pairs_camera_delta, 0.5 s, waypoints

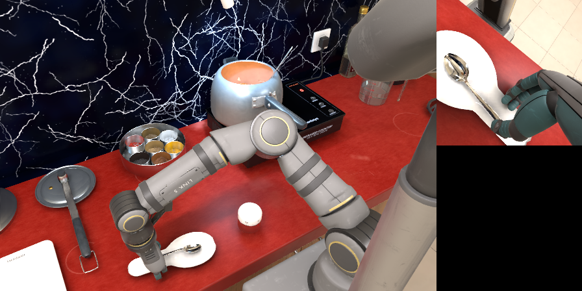R -146 263 880, -14 24 96, 37 91 -17, 26, tips 13 21 104, 18 59 105, 3 59 105. Camera 810, 0 -76 -65

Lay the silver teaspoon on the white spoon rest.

position x=+3 y=-14 z=-26 grip=+1 thumb thumb_x=+0 thumb_y=+1 thumb_z=+0 index index_x=+0 index_y=+0 index_z=+0 middle middle_x=+0 middle_y=+0 middle_z=+0
